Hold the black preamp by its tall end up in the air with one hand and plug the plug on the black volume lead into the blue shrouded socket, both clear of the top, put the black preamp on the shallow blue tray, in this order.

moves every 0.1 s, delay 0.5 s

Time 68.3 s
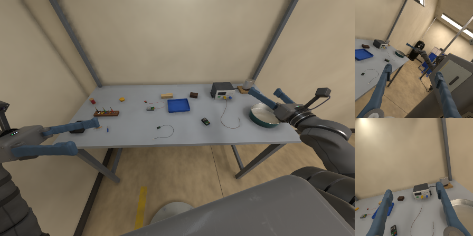C547 R598577361485507599598514514124e629602222 L440566297597507522523459412124e392629234

hold
R497506505497502501500 L500503503501501501500
R493516512491505504489 L500508507502501502490
R486528522484509507500 L500514513503502503500
R481538530479513509489e501519568 L500519518505503504484
R473544533475516511500e504511585 L500523521506504504500
R466546533473517511489e505498598 L500524523506504505490
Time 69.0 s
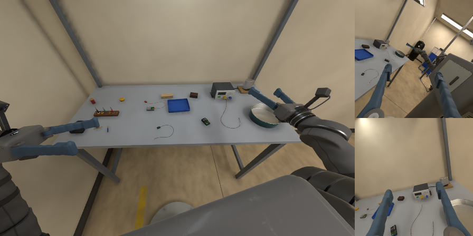C547 R598578362486508599598514513124e628603222 L441567297597507522523459412124e392629234

R460542528474517510500e508480601 L500524521506503505500
R459538522476516509500 L499522520505503505500
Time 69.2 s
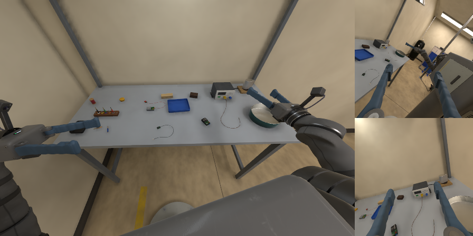C547 R596582365489515598598519508113e628606229 L441569299597508521523461411114e391628234

R458535515477515508489 L499521519505502504489
R453534509478514508500e463505581 L499521520505503504500
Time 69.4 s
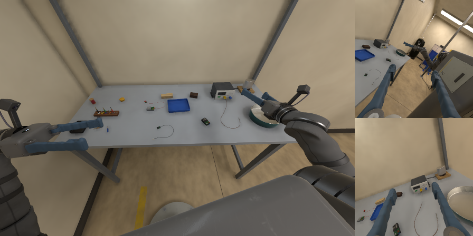C547 R592590371496528596597526497102e628609242 L441572302598510519521465409103e390627235

R445532505478513508489e442521576 L500522521506503505489
R437529499478512509500e427528568 L500523521506503505500
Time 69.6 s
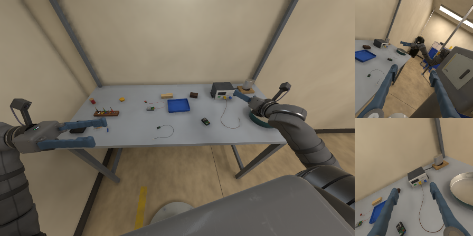C547 R585597376502542591594531483092e629608259 L441576306598512517520468407093e389626236

R432526494479512508489e423524561 L499524522506503505490
R429523488481511508500e438503556 L499525522506503505500
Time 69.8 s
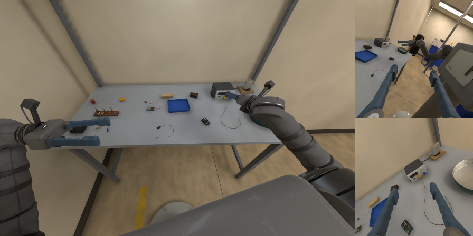C547 R578604379508554584590533470081e628605274 L441580309598514515519472406082e387625236

R429520485482510507489e460477556 L499525523506503506489
R431518480483510507500e479452558 L500525523506503506500
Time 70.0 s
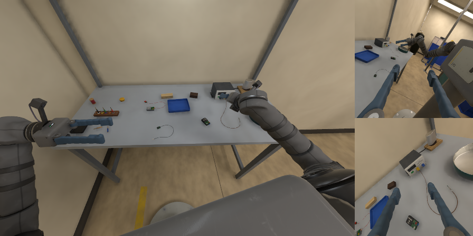C547 R569610380512564576585533459070e620608287 L441584313598515513517475405072e386624238

R434517476483510507489e485440556 L500524523507503506489
R436516472484510507500e481439551 L500524522507503505500
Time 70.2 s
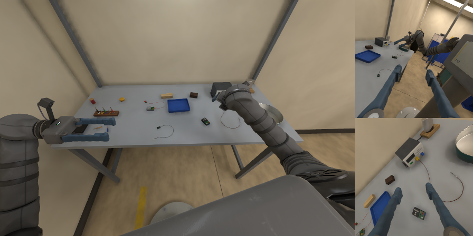C547 R558615380513574566580532449059e607613298 L441588316598518512516479403062e385623240

R438515469484510507489e473445544 L500525522506503505490
R437514467484509507500e465454537 L500526521506503505500
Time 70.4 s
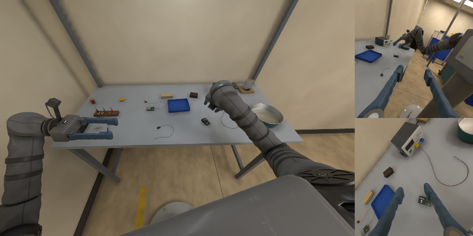C547 R545618378513581557575529441048e599611307 L441592320597520510514483402051e385621242

R436512466485509507489e458468529 L500526521505503505500
R435510465486509507500e452482522 L501527519505502504500
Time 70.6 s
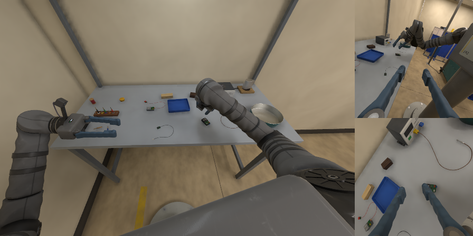C547 R533621374513586549571526434038e596601318 L441596324597523509512487402040e384620244

R434509464486508507500e448492515 L503529517504502504500
R434508464487508507500e447498511 L504530514503501503500
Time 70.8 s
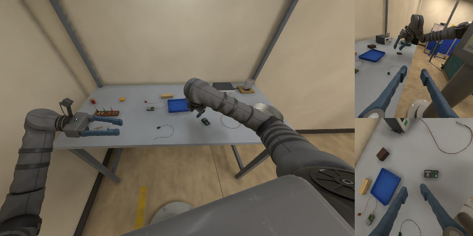C547 R522624369513591540566523428027e592591326 L441600328597525508510491401030e384618247

R434507464487507507500e446501507 L505531511502501502500
R434505463488507506500e446503503 L505530508
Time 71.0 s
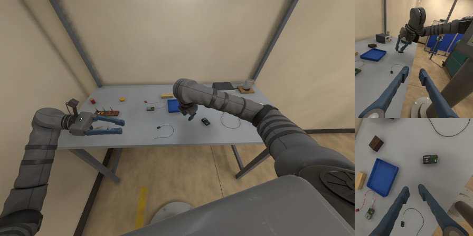C547 R512626364512594532561519423016e585584332 L441605332596527507508495400030e383617250

R435505463488507506500e446504500 L505527506501500501500
R440507466489506505500e451508496 L504522504
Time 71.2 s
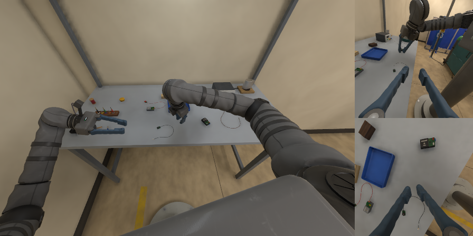C547 R501628358510597524556515419016e576582335 L441610335596529506507497400030e384617252

R448511470491506505500e458513492 L504518503
R464519480494504504500
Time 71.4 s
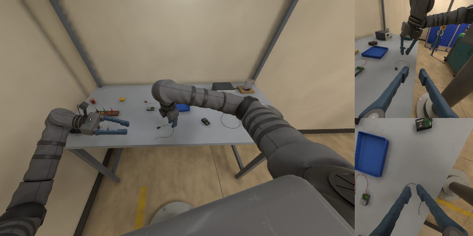C547 R489629352507598516552510415016e566582337 L442615337595530506506499400030e385617253

R480524489
R493520496
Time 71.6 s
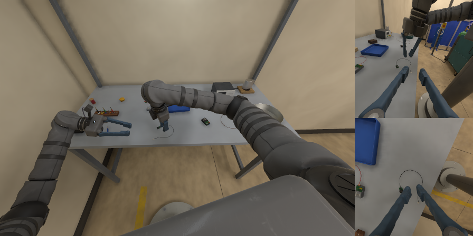C547 R478630346505599509548506413016e557582337 L443620338595530505506500400030e386618253

L500501500
hold
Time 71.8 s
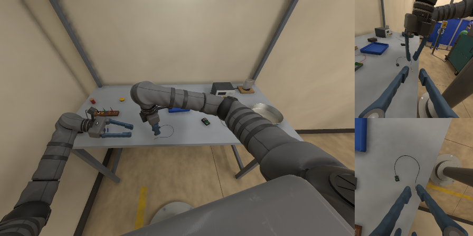C547 R469631341502600503545502411016e549584336 L444623339595530506506500400030e387618253

hold
hold
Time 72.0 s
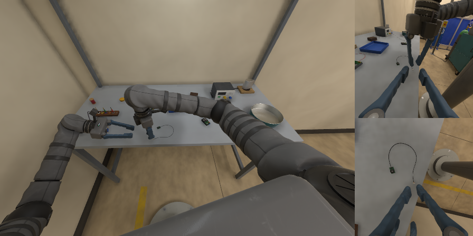C547 R464635338501600500543500410016e545587334 L444624339595531506506500400030e387619253

hold
hold
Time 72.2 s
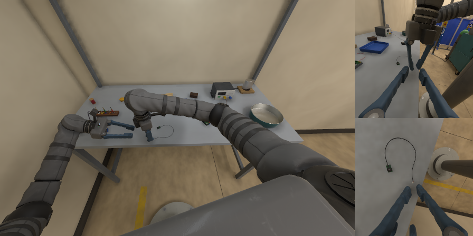C547 R463638338500600500543500410016e545589333 L444624339595531506506500400030e387619253

hold
hold
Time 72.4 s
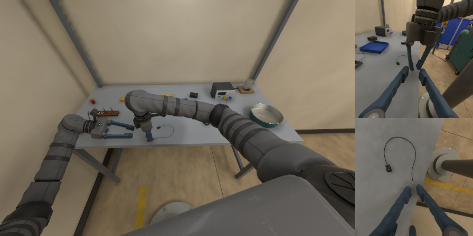C547 R463638338500600500543500410016e545590333 L444624339595531506506500400030e387619253

hold
R503505501
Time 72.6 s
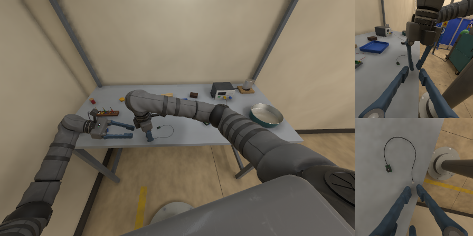C547 R463638338500600500543500410016e545590333 L444624339595531506506500400030e387619253

R505510502
R506515503
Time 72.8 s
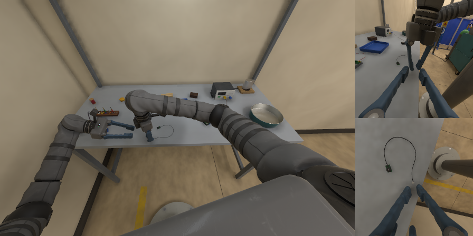C547 R464638338500600500543500410016e545590333 L444624339595531506506500400030e387619253

R505516502
R503512501
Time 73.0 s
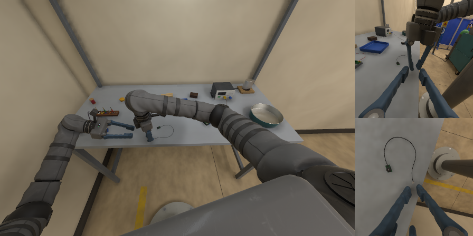C547 R464638338500600500543500410016e545590333 L444624339595531506506500400030e387619253

hold
hold
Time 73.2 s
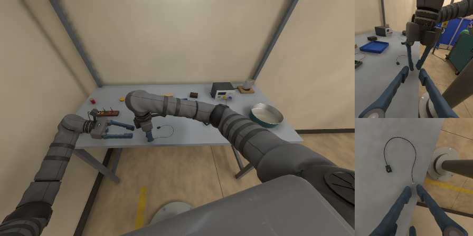C547 R464639338500600500543500410016e546591333 L444624339595531506506500400030e387619253

hold
R500502500
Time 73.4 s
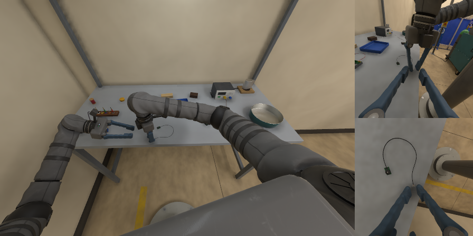C547 R465642339500600500543500410016e547593332 L444624339595531506506500400030e387619253

R499502500500500500484
hold
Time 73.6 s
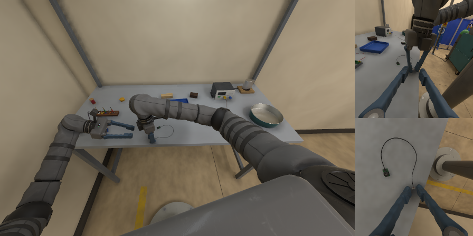C547 R466643339500600500543500410016e547593332 L444624339595531506506500400030e387619253

hold
hold
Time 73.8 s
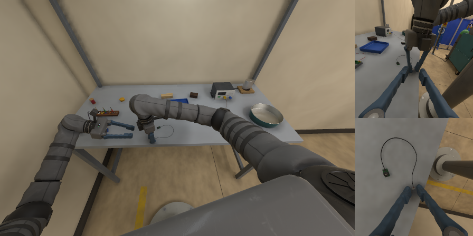C547 R466643339500600500543500410016e547593332 L444624339595531506506500400030e387619253

hold
hold
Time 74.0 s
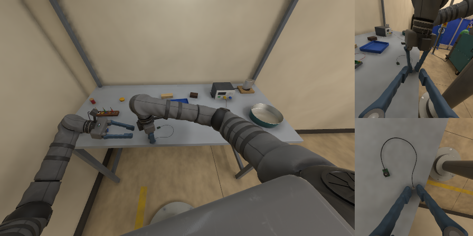C547 R466643339500600500543500410016e547594332 L444624339595531506506500400030e387619253

hold
hold
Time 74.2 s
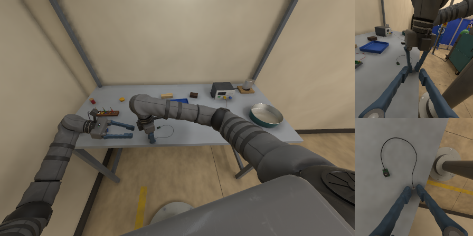C547 R465643339500600500543500410013e547593332 L444624339595531506506500400030e387619253

R501494499500495500500
R502487498500488500500
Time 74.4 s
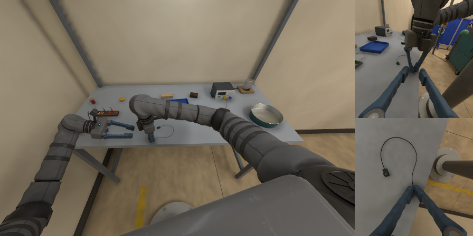C547 R465644339500600500543500410002e547594332 L444624339595531506506500400030e387619253

R505483498500475500500e502496502
R508483497501463499500e503500501 L501500500
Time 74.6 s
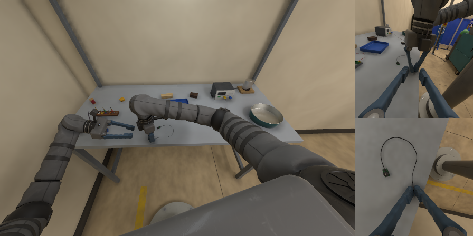C547 R465644339500600500543500410002e547594332 L444624339595531506506500400030e387619253

R510487497501454499500e504504499 L506500501
R510489497501451499500e505505498 L512501502500501499500
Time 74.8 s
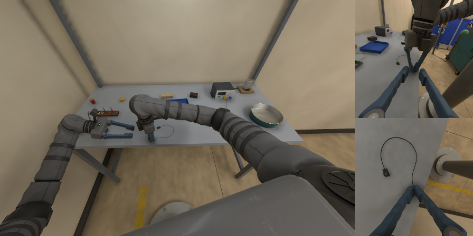C547 R465643339500600500544500410001e547593332 L444624339595531506506500400030e387619253

R510491497501450499500e506503499 L520503503
R511491498502450499500e509499502 L525504504500501499500
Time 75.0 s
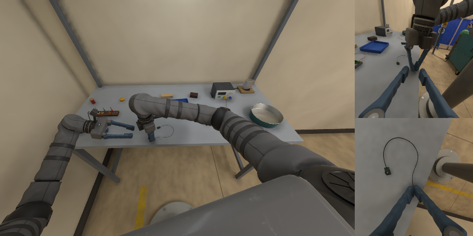C547 R466640338500600500554501416001e548592332 L444624339595531506506500400030e387619253

R513491498502450499500e513497503 L528504505500501499500
R514492500503450500500e516497503 L530504505500502498500
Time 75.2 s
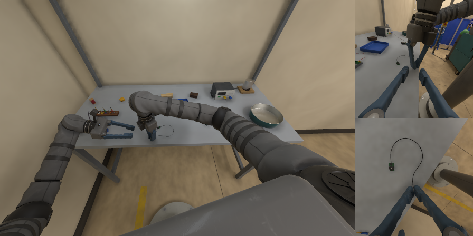C547 R468638338500600501574501433001e549593332 L444624339595531506506500400030e388619253

R515494501503450501500e520500501 L530504505
R516495502503449501500e523502499 L530504505
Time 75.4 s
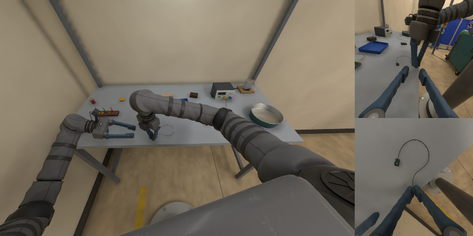C547 R469636337500600502590501457001e550594332 L447625339595530505505500400030e389620254

R517495503503449501500e523509495 L529504505500501499500
R518495504503450502500e524510494 L529504504500501498500
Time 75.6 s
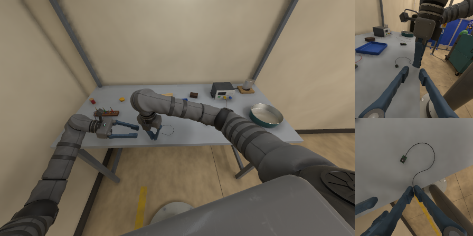C547 R471635337500600503599501486001e552593332 L452625340595530505505500400030e392621255

R520496504503450502500e526511493 L530504504500502498500
R522496506504450502500 L530504505
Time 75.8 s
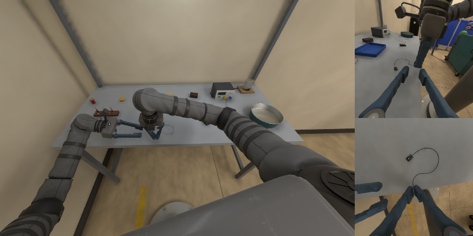C547 R474633337498600505599501515001e555593332 L457626341596528503503500400030e395622256

R528497509503453503500e532513489 L530504505501502499500
R533498512503456503500e538511488 L529504505501501499500
